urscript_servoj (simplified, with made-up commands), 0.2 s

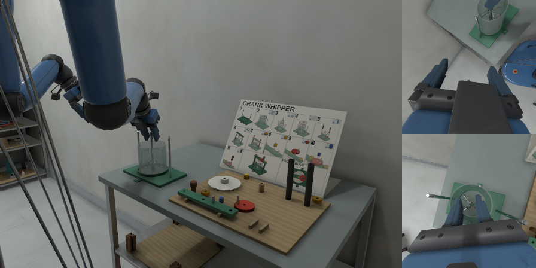R joints -43 10 87 -11 -68 -159, 492 116 151, 47 21 -86, 40 -92 0, 30. L joints 42 -12 125 34 -99 -99, 393 328 233, 50 -30 -81, -83 -44 -35, 94. Torso joints 845. Base. Camera -197 -710 453, 74 62 -27, 65 -76 0
right: servoj([-0.7508, 0.1739, 1.5250, -0.1871, -1.1894, -2.7765])
right: rq_move(173)
left: servoj([0.7257, -0.2047, 2.1733, 0.5967, -1.7258, -1.7355])
left: rq_move(0)
set_torso([0.845])
set_base([0.000, 0.000, 0.0000])

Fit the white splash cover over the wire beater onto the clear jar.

set_base([0.000, 0.000, -0.0001])
